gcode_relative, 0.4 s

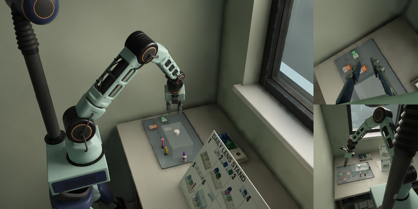R 506 303 117, 10 33 -94, 96 -28 0, 37. Base. Camera 63 -978 1110, 22 79 -58, 96 -29 -4

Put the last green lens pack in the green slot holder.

G91 G1 X-30.1 Y47.2 Z-45.7 A-6.6 B1.8 C13.5 S37.0
